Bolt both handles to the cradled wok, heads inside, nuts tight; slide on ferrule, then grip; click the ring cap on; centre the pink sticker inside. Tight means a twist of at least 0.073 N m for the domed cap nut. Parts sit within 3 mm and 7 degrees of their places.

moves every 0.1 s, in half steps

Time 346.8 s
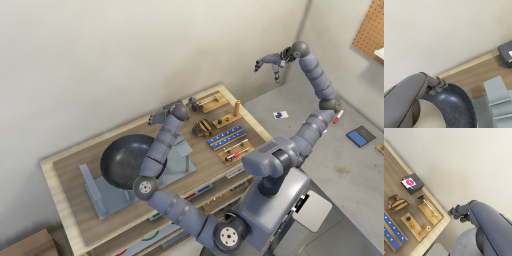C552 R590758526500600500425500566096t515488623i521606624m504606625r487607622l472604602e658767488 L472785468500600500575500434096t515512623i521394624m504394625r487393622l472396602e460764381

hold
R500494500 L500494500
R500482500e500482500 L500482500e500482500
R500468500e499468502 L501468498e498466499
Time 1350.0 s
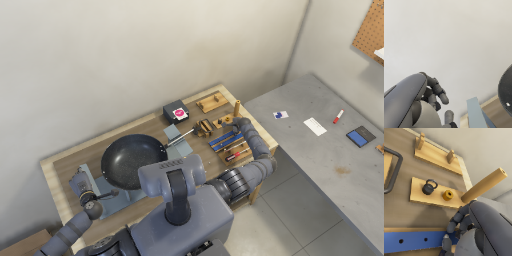C552 R565868527500600500498500600001t518535606i519559608m506543574r490540566l478539559e582798428 L385811417467577555540564434004t518467606i518439607m507457574r490460566l479461560e366787307

Rt500499500i501495500
Ri500495500
Ri500495500
Rt500501499i500499498m500500499
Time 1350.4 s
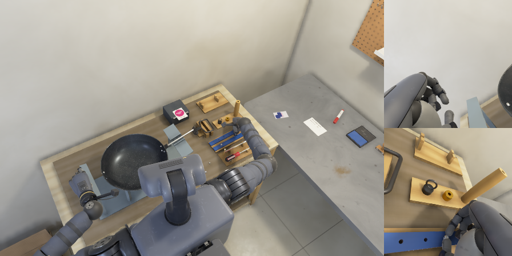C552 R565868527500600500498500600000t518533606i519553608m506544574r490540566l478539559e582798428 L385811418467577555540564434004t518467606i518439607m507457574r490460566l479461560e366787307

Rt500503498i500500498m500500497r500500497l501501498
Rt500505499i500499499
Rt500503500i500498500m500500497r500500497l501500497
Rm500500497r500500497l500500498
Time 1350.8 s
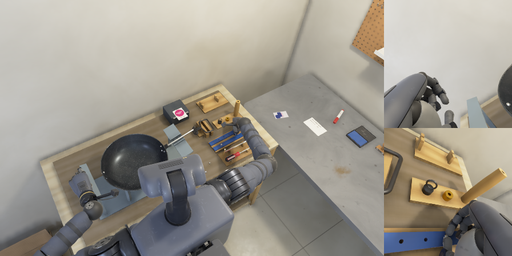C552 R565868527500600500498500600000t517536606i519554608m506544571r490540563l479540557e582798428 L385811417467577555540564434004t518467606i518439607m507457574r490460566l479461560e366787307

Rm500500497l500500498
Rm500500497r500501498l500501498
hold
Rt501503499i501497498m500500498r500501498l500501498
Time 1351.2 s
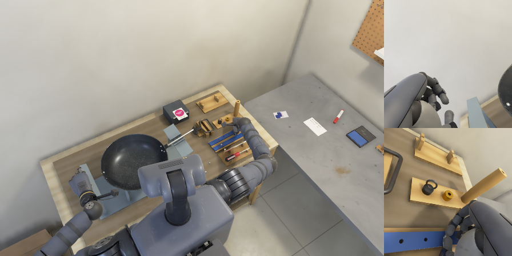C552 R565868527500600500498500600000t517536606i519553608m506544567r490541560l479541555e582798427 L385811417467577555540564434004t518467606i518439607m507457574r490460566l479461560e366787307

R500500500
R500498500m500501498r499501498
R500496500t500502499l500500499
R500494500
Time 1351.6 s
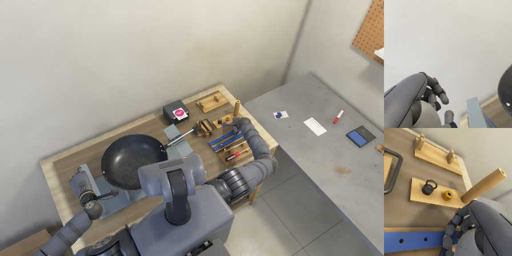C552 R565868527500600500498500600000t518536606i520553607m506545565r490542558l478541553e583798427 L385811418467577555540564434004t518467606i518439607m507457574r490460566l479461560e366787307

hold
R500494500
R500494500
R502494501
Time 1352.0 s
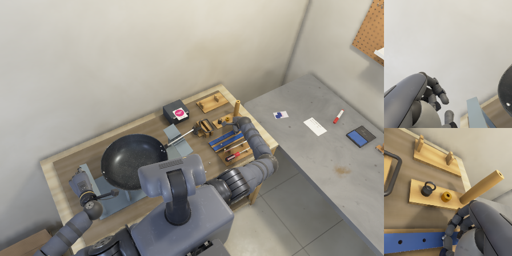C552 R565866527500600500498500600000t517536606i520553607m506545565r490542558l478541553e583797427 L385811418467577555540564434004t518467606i518439607m507457574r490460566l479461560e366787307

R500494500
R500494500
hold
hold
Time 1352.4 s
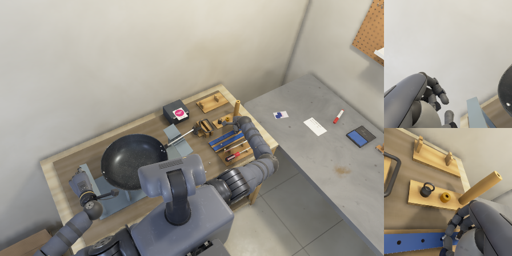C552 R566865527500600500498500600000t517536605i520553607m506545565r490542558l478541553e583797427 L385811417467577555540564434004t518467606i518439607m507457574r490460566l479461560e366787307

Rt500503499i500496498
hold
R498494499
R498486499
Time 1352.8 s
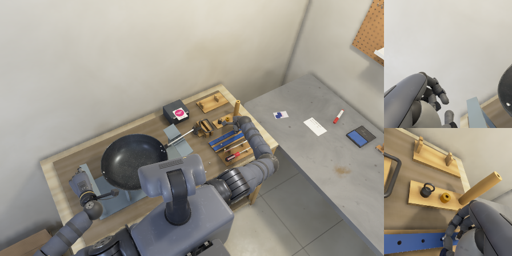C552 R565865527500600500498500600000t517537606i519552607m506545565r490542558l478541553e584797427 L385811418467577555540564434004t518467606i518439607m507457574r490460566l479461560e366787307

R500466500
R503444499t501504499
R495424496e533458500
R484416486497500503500m500500499r500501499l500500499
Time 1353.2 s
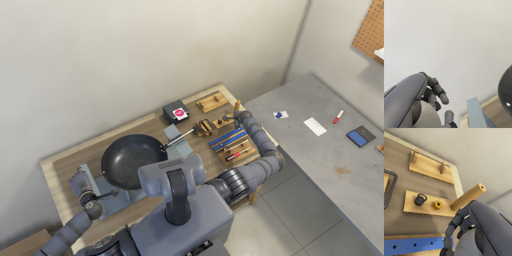C552 R565852527500600500498500600000t517537606i519552607m506545565r490542558l478541553e589791427 L385811418467577555540564434004t518467606i518439607m507457574r490460566l479461560e366787307

R466416474493502506500
R446424458491502509500
R435432449491504511500
R434434446488504512500
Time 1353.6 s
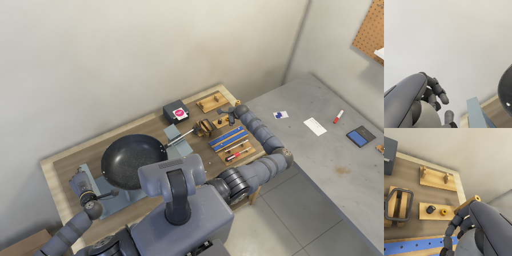C552 R553836517493600494500506600000t517537606i519552607m506545564r490543557l478541552e595783425 L385811418467577555540564434004t518467606i518439607m507457574r490460566l479461560e366787307

R433434448488504512500m500500499r500500499l501501500
R433434448488504512500
R432434447488504512500
R432434447488504512500
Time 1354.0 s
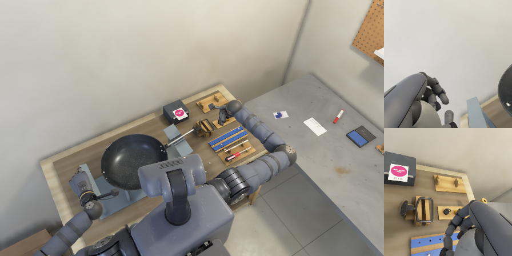C552 R538821505484598487503514599000t517537606i519552607m506545563r490543557l478542552e597778425 L385811418467577555540564434004t518467606i518439607m507457574r490460566l479461560e366787307

R432434447488504512500
R433434448490504513500
R429446448488504512500
R421462451487504514500
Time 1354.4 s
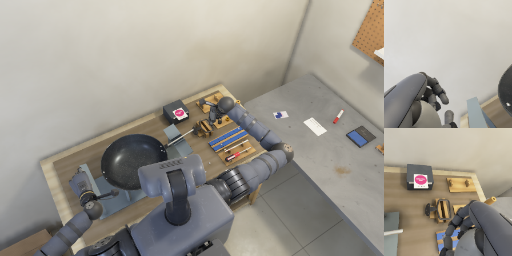C552 R522808493475595480504522597000t517537606i519552607m506545563r490543557l478542552e595778428 L385811417467577555540564434004t518467606i518439607m507457574r490460566l479461560e366787307

R412478452486504516500
R408490452484506517500
R405496453483506519500
R405498453484506517500
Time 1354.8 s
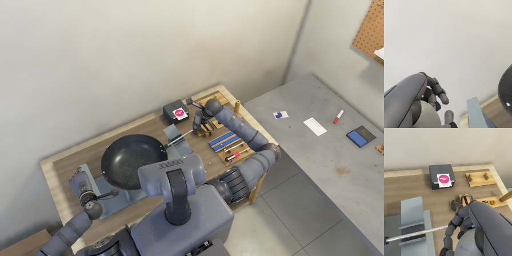C552 R502806483462588470505534594000t517537606i519552607m506545563r490543557l478542552e584786434 L385811418467577555540564434004t518467606i518439607m507457574r490460566l479461560e366787307

R405498453484506517500
R405498453484506517500
R406498451485506518500
R406498451485506518500
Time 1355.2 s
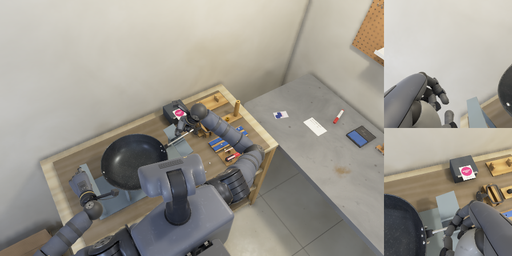C552 R480805472450579463505545589000t517537606i519552607m506545563r490543557l478542552e570795439 L385811418467577555540564434004t518467606i518439607m507457574r490460566l479461560e366787307

R406500451483506519500
R405502453484506517500
R407512454486504516500
R409526454489504515500
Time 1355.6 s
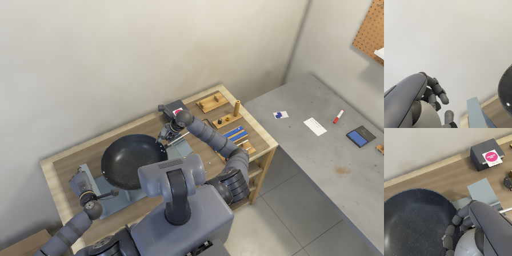C552 R459806461440567457502555583000t517537606i519552607m506545563r490543557l478542552e554803440 L385811418467577555540564434004t518467606i518439607m507457574r490460566l479461560e366787307

R410538455490506513500
R410540455490506513500
R410540455488504512500
R411542453488504512500
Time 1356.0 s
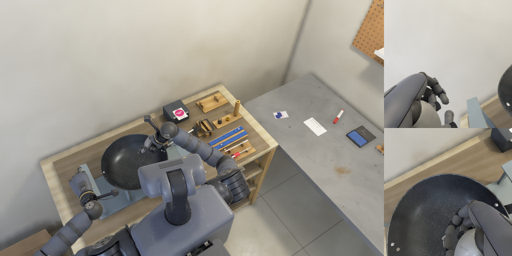C552 R439815451433558453499562578000t517537606i519552607m506545563r490543557l478542552e541811435 L385811417467577555540564434004t518467606i518439607m507457574r490460566l479461560e366787307

R411544453491506511500
R412542456491506511500
R418540459491504511500
R426538460493502510500e455518473
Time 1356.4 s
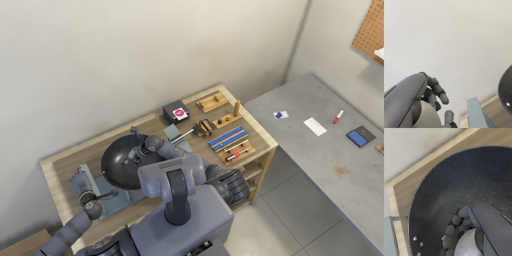C552 R420824441427548452496568573000t517537606i519552607m506545563r490543557l478542552e528818427 L385811417467577555540564434004t518467606i518439607m507457574r490460566l479461560e366787307

R439532466496502505500e462510478
R451528473499502502500e468504488
R462522478e479494502
R471518482e491488516
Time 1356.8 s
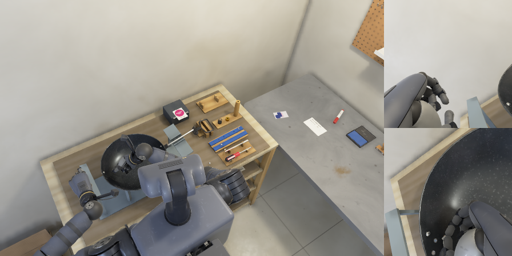C552 R410829436426547452496568573000t517537606i519552607m506545563r490543557l478542552e521819425 L385811417467577555540564434004t518467606i518439607m507457574r490460566l479461560e366787307

R483512490e495488515
Re499494508
hold
hold
hold
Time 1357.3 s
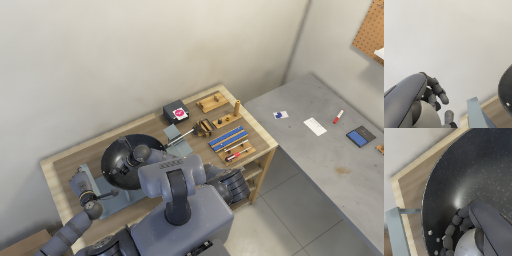C552 R408830435426547452496568573000t517537606i519552607m506545563r490543557l478542552e521817427 L385811417467577555540564434004t518467606i518439607m507457574r490460566l479461560e366787307

hold
R497502497499504502500
R494506495500506504500
R493506492501508507500
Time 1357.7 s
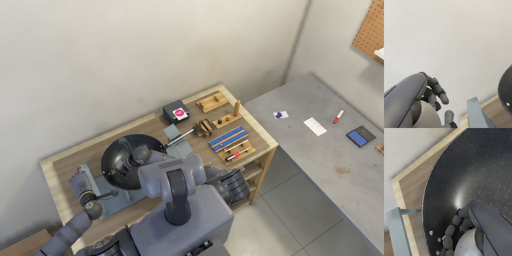C552 R407831434423545454497568573000t517537606i519552607m506545563r490543557l478542552e521818425 L385811417467577555540564434004t518467606i518439607m507457574r490460566l479461560e366787307

R492506494501508507500
R494506495
R495506496499504502500
R495502498
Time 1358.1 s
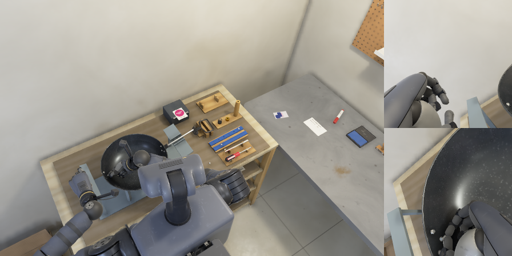C552 R406832433420543457497568573000t517537606i519552607m506545563r490543557l478542552e521820423 L385811417467577555540564434004t518467606i518439607m507457574r490460566l479461560e366787307

R495500498
R496500498
hold
R498500499
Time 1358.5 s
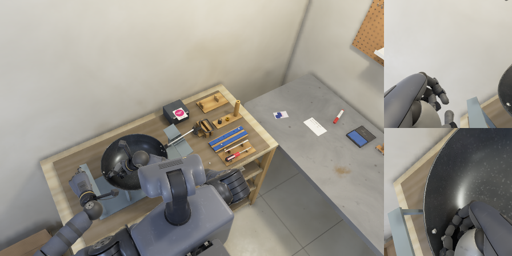C552 R405832433420543457498568573000t517537606i519552607m506545563r490543557l478542552e520820422 L385811417467577555540564434004t518467606i518439607m507457574r490460566l479461560e366787307

R498502499
hold
hold
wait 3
R498500499
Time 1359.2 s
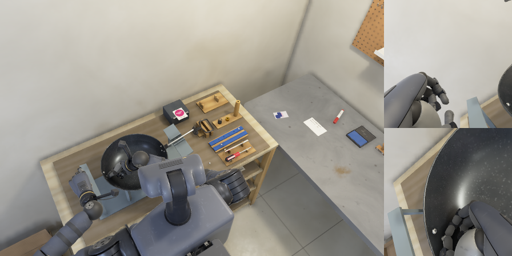C552 R405833433420543457498568573000t517537606i519552607m506545563r490543557l478542552e520820422 L385811417467577555540564434004t518467606i518439607m507457574r490460566l479461560e366787307

hold
hold
R500500500t500503498i500497499m500500501
Rt500502499i500499500m500500502r500499501l500499501
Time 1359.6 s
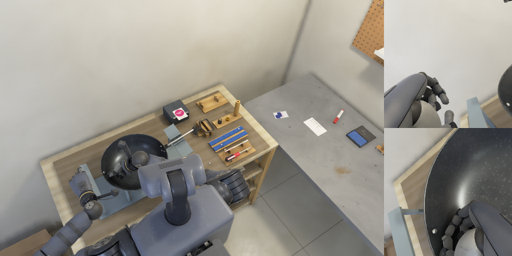C552 R405833433420543457498568573000t517537606i519552607m506545563r490543557l478542552e520820422 L385811417467577555540564434004t518467606i518439607m507457574r490460566l479461560e366787307

R499500497m500499503r500499502l500499502
Ri500498499r500499503
Rm500500502l501499502
R500500500
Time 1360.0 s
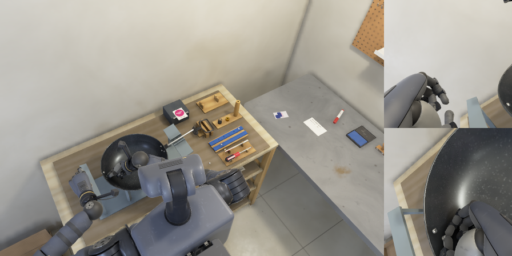C552 R405833432420543458498568573000t517537606i519552608m507544566r490542560l478541554e520820422 L385811418467577555540564434004t518467606i518439607m507457574r490460566l479461560e366787307

hold
R498500499
hold
R496502498
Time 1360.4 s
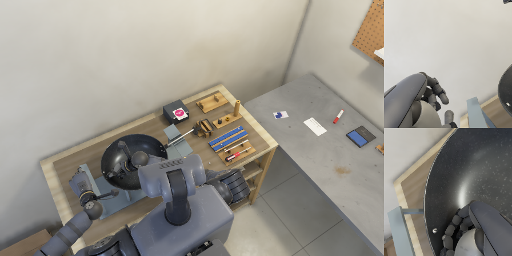C552 R404833432420543457498568573000t517537606i519552608m507544567r490541560l479540554e519820422 L385811417467577555540564434004t518467606i518439607m507457574r490460566l479461560e366787307

R497502497
R497502497
R496502498
hold
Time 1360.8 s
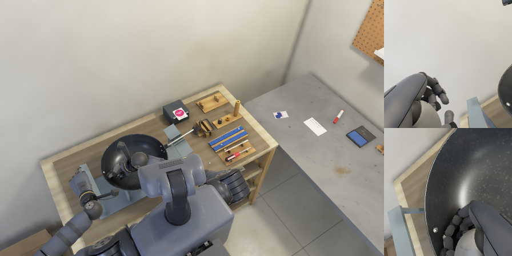C552 R404834432420543457498568573000t517537606i519553608m507544567r490541560l479540554e519820421 L385811417467577555540564434004t518467606i518439607m507457574r490460566l479461560e366787307

hold
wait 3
Rm500500501
Rt500501500i500499500m500500501
Rt500499500i500501500m500500499
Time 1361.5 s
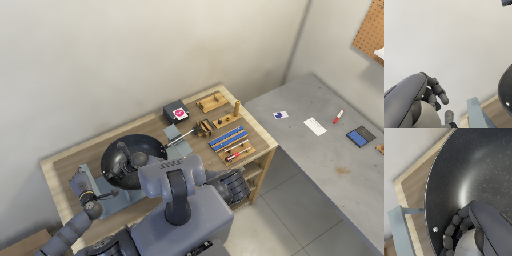C552 R404834432420543457498568573000t517537606i519553608m507544568r490541560l479540554e519820421 L385811417467577555540564434004t518467606i518439607m507457574r490460566l479461560e366787307

Rt500497500i500503500m500500499
Rt500496500i499504500
Rt500495500i499506500m500500501
Rt501497500i499507500m500500502r500500502l500500502
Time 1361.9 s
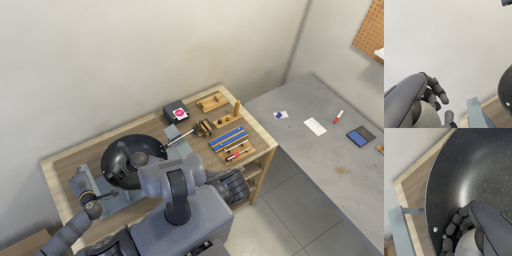C552 R404834432420543457498568573002t516533606i518557608m507544567r490541560l479540554e519820421 L385811417467577555540564434004t518467606i518439607m507457574r490460566l479461560e366787307

Rt501499500m500501504r500499504l500499504
Ri500504500r500499505
Rm500500502r500499503
Ri500502500m500500502r500500502l501500502
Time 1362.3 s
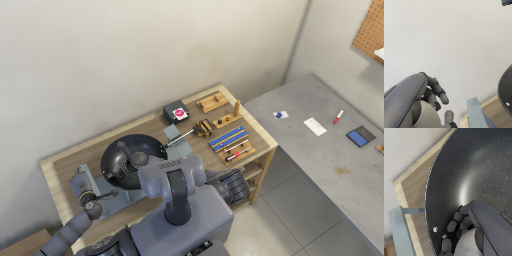C552 R404834432420543458498568573006t517532606i518562608m507545571r490540565l478539558e519820421 L385811417467577555540564434004t518467606i518439607m507457574r490460566l479461560e366787307

Rm500499504r500500501
hold
R500500500t500498500i499503500
R504496502
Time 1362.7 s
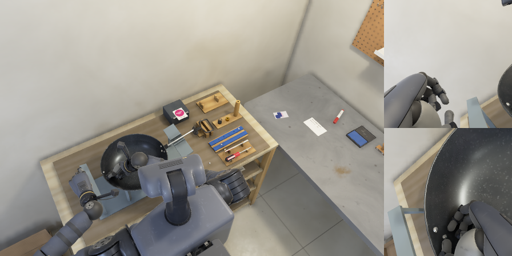C552 R404834432420543458498568573007t517531606i518564608m507544574r490540566l479539560e519820421 L385811417467577555540564434004t518467606i518439607m507457574r490460566l479461560e366787307

R511490505
R525476513i500499500
R540460523503500499500
R558446533503498497500e541482536
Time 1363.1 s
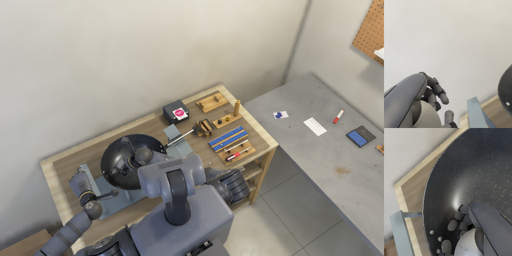C552 R410827436421544458498567574008t517530606i518564608m507544574r490540566l479539560e522819424 L385811417467577555540564434004t518467606i518439607m507457574r490460566l479461560e366787307

R577440539504496495500e553474544
R594446545507496490500e566472543
R606456548510494487500e574468540
R609460549513494486500e579462538
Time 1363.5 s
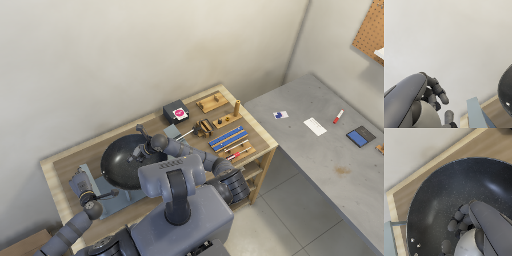C552 R431817446425552459501562578008t517530606i518564608m507544574r490540566l479539560e536813433 L385811418467577555540564434004t518467606i518439607m507457574r490460566l479461560e366787307

R611460550512494483500
R612460548512492483500
R611462550512492483500
R610468554515492482500
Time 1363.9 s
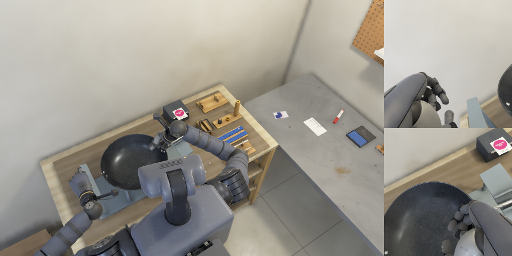C552 R456809457435565461504554584008t517530606i518564608m507544574r490540566l479539560e554804439 L385811418467577555540564434004t518467606i518439607m507457574r490460566l479461560e366787307

R608474557515492482500
R609482560516492479500
R607486564517492477500
R606488566519492478500
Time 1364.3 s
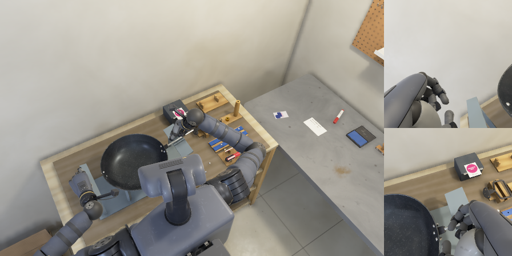C552 R480805470448579466506543590008t517530606i518564608m507544574r490540566l479539560e571793440 L385811417467577555540564434004t518467606i518439607m507457574r490460566l479461560e366787307

R605490565519492478500
R605490565519490478500
R605490565517490477500
R605492563517492477500
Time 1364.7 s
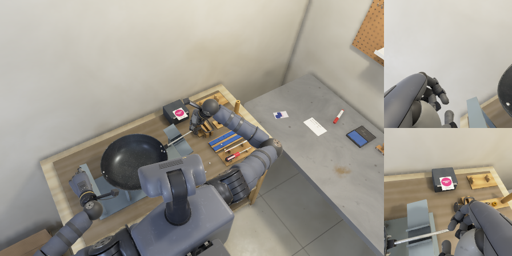C552 R504804485464590475506529596008t517530606i518564608m507544574r490540566l479539560e585781436 L385811417467577555540564434004t518467606i518439607m507457574r490460566l479461560e366787307

R604502562519492478500
R597524561517494481500e551446470
R591546561511496485500
R588560562510496487500
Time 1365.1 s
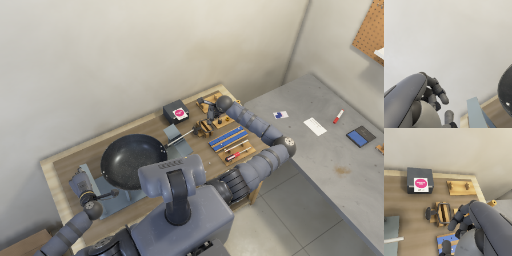C552 R525810499477596483504518598008t517530606i518564608m507544574r490540566l479539560e596770431 L385811417467577555540564434004t518467606i518439607m507457574r490460566l479461560e366787307

R586568563510496487500
R585570560510496487500
R585570560511496490500
R587570561511496490500
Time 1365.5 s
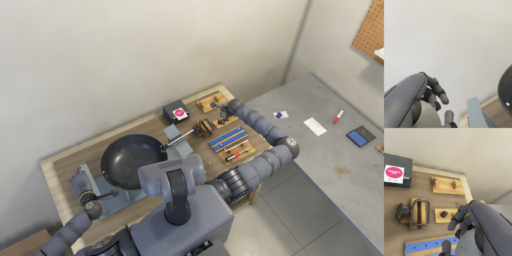C552 R544826513486599490502511599008t517530606i518564608m507544574r490540566l479539560e598768428 L385811417467577555540564434004t518467606i518439607m507457574r490460566l479461560e366787307

R585570560510496487500
R585570560510496487500
R583570559509496489500
R581572558511496490500
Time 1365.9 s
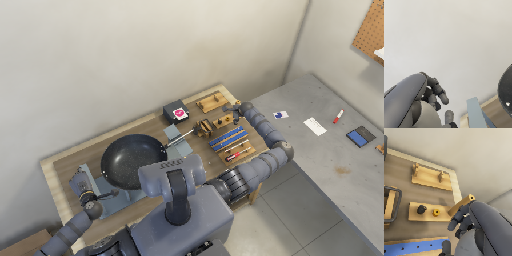C552 R564841526495600496499504600008t517530606i518564608m507544574r490540566l479539560e595776429 L385811418467577555540564434004t518467606i518439607m507457574r490460566l479461560e366787307

R571570552511498490500
R548570535508498493500
R522566519
R503554508501500498500
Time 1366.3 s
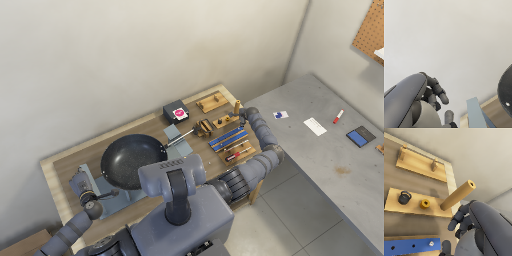C552 R573855533499600500497500600008t517530606i518564608m507544574r490540566l479539560e587786432 L385811418467577555540564434004t518467606i518439607m507457574r490460566l479461560e366787307

R497536503
R498518499
hold
hold
